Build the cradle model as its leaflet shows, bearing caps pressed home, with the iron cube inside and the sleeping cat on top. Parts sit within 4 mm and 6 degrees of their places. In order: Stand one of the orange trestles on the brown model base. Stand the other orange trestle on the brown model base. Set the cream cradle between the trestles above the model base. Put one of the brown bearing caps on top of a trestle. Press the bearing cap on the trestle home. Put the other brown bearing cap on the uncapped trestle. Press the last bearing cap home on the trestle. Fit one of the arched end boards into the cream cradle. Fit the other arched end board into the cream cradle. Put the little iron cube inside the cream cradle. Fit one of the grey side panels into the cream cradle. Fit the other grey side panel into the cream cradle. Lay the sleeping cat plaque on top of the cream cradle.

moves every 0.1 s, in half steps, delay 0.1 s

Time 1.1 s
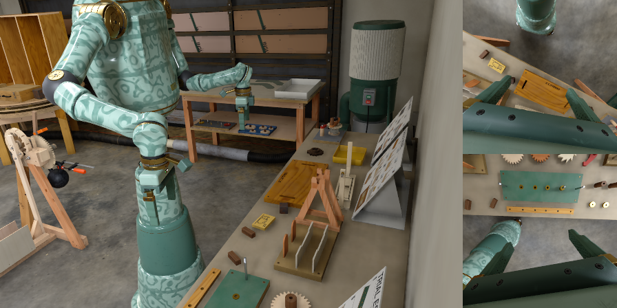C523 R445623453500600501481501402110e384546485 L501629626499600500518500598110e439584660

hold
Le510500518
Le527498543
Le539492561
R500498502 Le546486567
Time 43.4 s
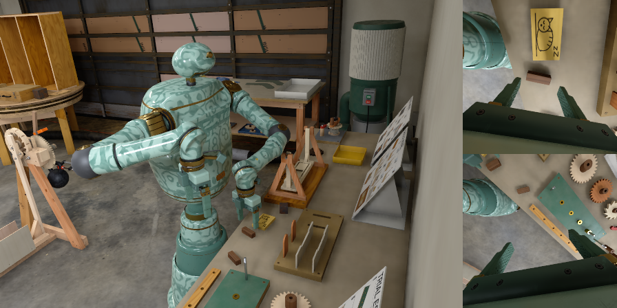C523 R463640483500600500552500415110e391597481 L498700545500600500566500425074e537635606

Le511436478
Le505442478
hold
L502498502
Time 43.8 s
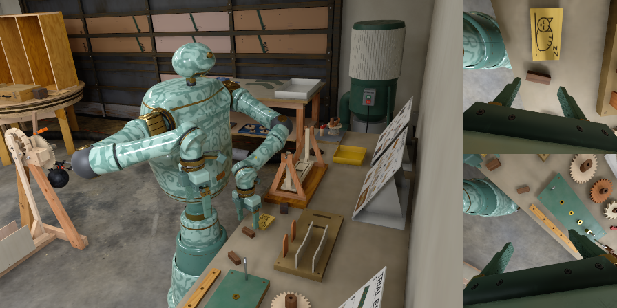C523 R463640483500600500552500415110e391597481 L498700545500600500566500425074e539623601

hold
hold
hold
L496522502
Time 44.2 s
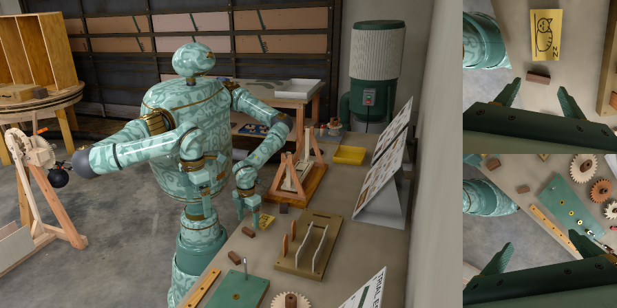C523 R463640483500600500552500415110e391597481 L498700545500600500566500425074e539622601

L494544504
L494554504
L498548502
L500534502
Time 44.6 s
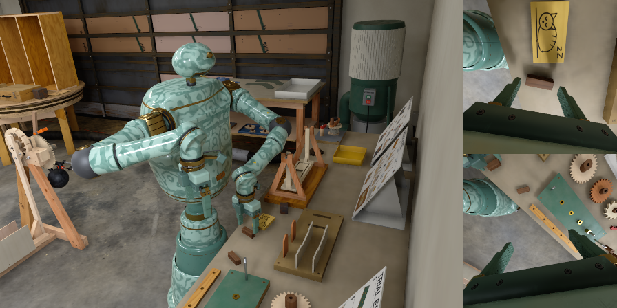C523 R463640483500600500552500415110e391597481 L498707546500600500566500425074e537627601

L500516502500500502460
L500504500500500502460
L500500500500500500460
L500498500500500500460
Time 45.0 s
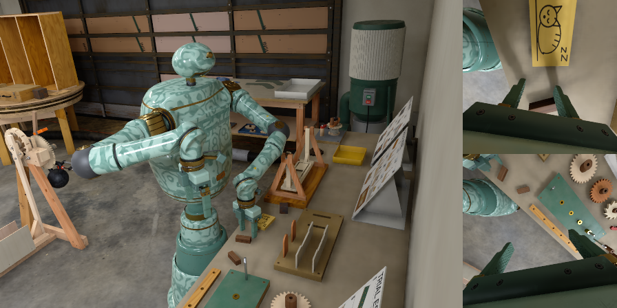C523 R463640483500600500552500415110e391597481 L498712546499600500566501425041e536630602

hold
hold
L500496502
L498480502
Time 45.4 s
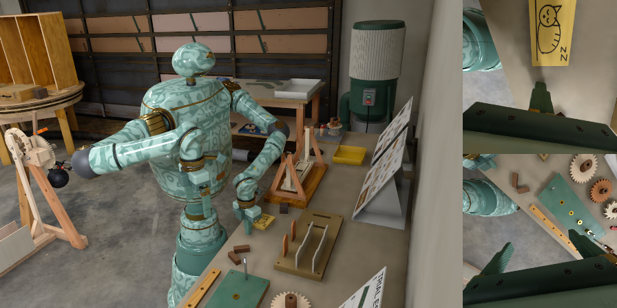C523 R463640483500600500552500415110e391597481 L498712546499600501566501425000e536630602

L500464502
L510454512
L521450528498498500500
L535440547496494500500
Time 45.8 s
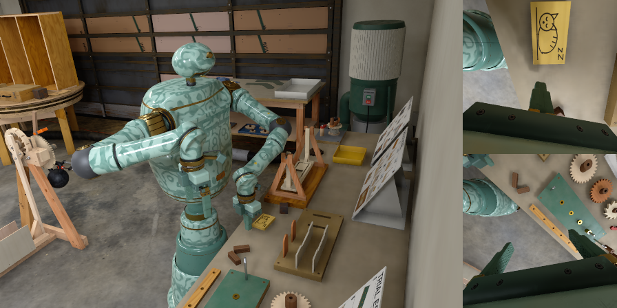C523 R463640483500600500552500415110e391597481 L498706547499600500566501425000e538626602

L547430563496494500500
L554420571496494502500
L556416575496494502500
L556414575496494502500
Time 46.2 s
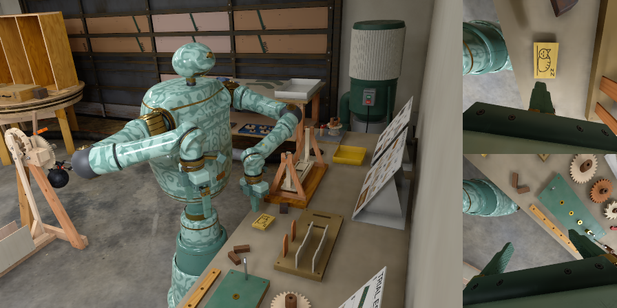C523 R463640483500600500552500415110e391597481 L507692558499600497569498428000e551615614

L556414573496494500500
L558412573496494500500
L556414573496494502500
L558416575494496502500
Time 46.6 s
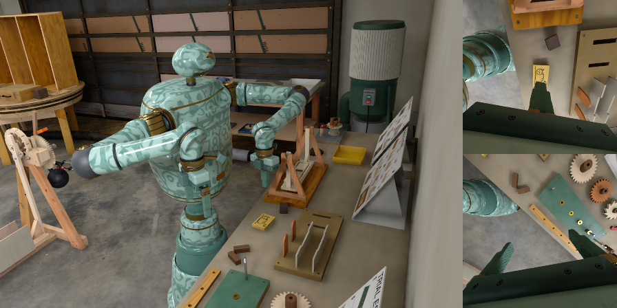C523 R463640483500600500552500415110e391597481 L519674574499600492572495431000e562601635

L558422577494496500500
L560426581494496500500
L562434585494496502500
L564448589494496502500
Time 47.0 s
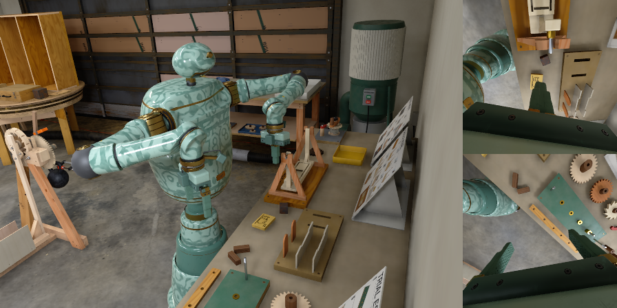C523 R463640483500600500552500415110e391597481 L532657590499599487574492433000e563592662

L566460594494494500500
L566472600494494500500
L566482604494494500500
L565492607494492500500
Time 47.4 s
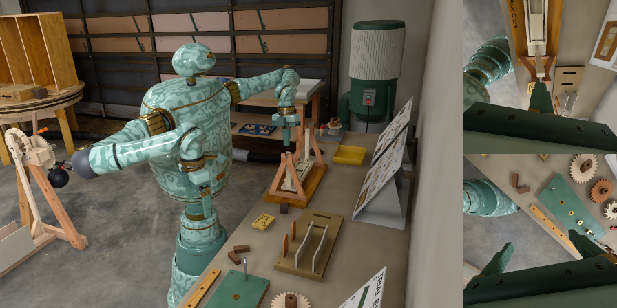C523 R463640483500600500552500415110e391597481 L546648609499598481577489437000e555593691

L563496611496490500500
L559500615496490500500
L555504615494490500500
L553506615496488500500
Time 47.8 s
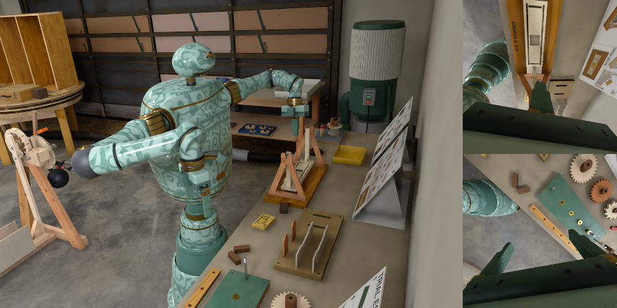C523 R463640483500600500552500415110e391597481 L558646632500597477580486442000e538600714

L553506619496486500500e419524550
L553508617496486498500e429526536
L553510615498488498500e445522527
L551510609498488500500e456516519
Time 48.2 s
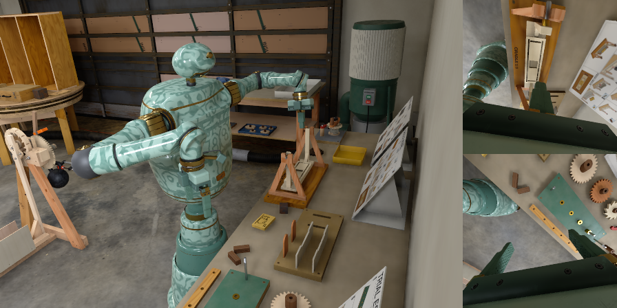C523 R463640483500600500552500415110e391597481 L569648656503596473585484450000e521605725

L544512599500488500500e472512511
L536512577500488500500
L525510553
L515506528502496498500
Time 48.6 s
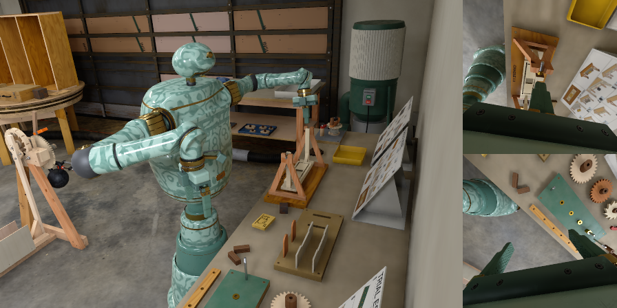C523 R463640483500600500552500415110e391597481 L578650676505596471589483458000e514608728

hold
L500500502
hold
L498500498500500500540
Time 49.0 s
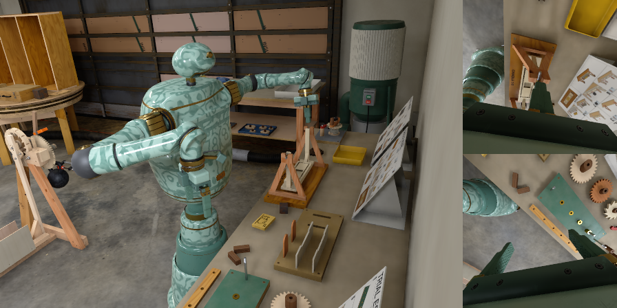C523 R463640483500600500552500415110e391597481 L580651679506596472590483459000e514608728

L490502482500500500540
L477508461500502500540
L462516433502504502540
L454522409504506502534e524496489
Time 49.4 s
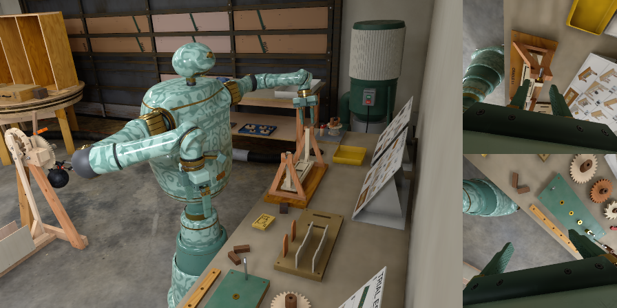C523 R463640483500600500552500415110e391597481 L578651675506596472589483459040e514608728

L451524393506506502500e542492483
L453520387506504500500e557486473
L451518383506502502500
L451514383508500502500
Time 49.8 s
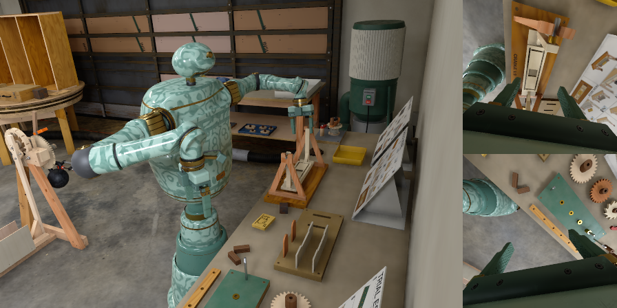C523 R463640483500600500552500415110e391597481 L568656654504597476588485455074e522605724

L447510383508498502500
L447506383508496502500
L447504385508494502500
L445506385510496502500e595468376
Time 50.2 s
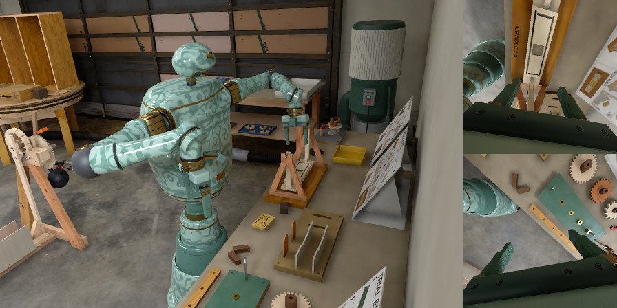C523 R463640483500600500552500415110e392597481 L557659629503598482589489455074e542600710

L443508389510498502500e583466360
L443514393510500502500e567472358
L448524397508504502500
L456532399508510502500
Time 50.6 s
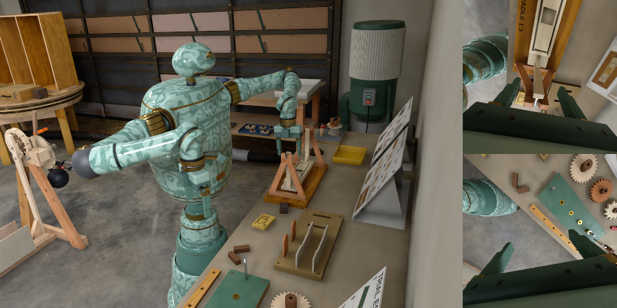C523 R463640483500600500552500415110e392597481 L545661606502600490590494456074e559594681

L466546399508516502500
L474560397506520500500
L486572396506520500500
L496576400504520500500
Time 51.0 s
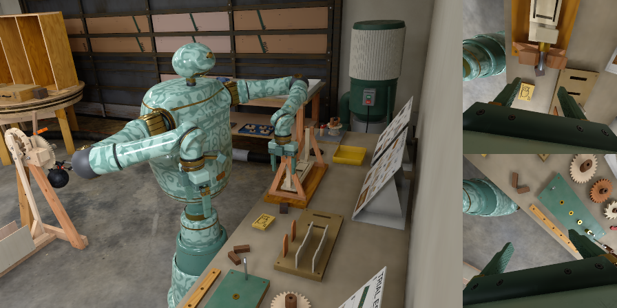C523 R463640483500600500552500415110e392597481 L537671585500600497585498447074e564597651

L502576406502520500500
L504570414502518498500
L504556432500514498500
L505536454498508500500
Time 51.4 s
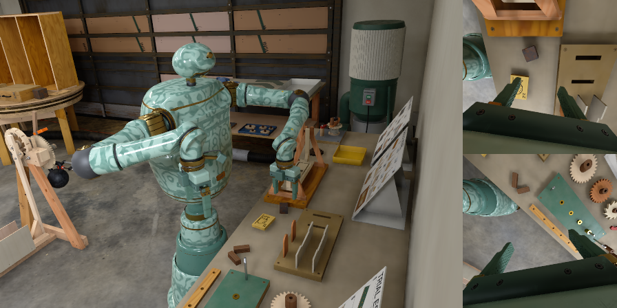C523 R463640483500600500552500415110e392597481 L536687565499600501577501436074e560609630

L505518476498504500500
hold
hold
hold
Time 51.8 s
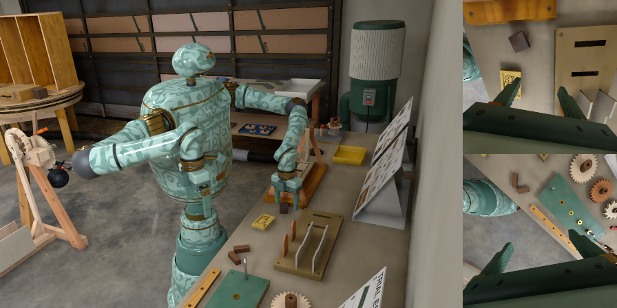C523 R463640483500600500552500415110e392597481 L537692559499600500574501433074e557614624

hold
B498496496
B494490488
B489483479
B484476471
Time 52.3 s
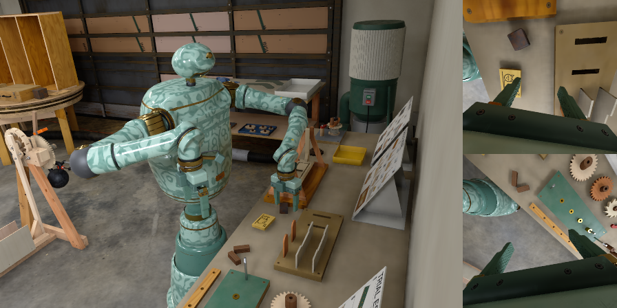C523 R460640482500600500551500414110e388597481 L535692557499600500573501432074e555614622

B481471465
B479468461
B477466459
B477466459
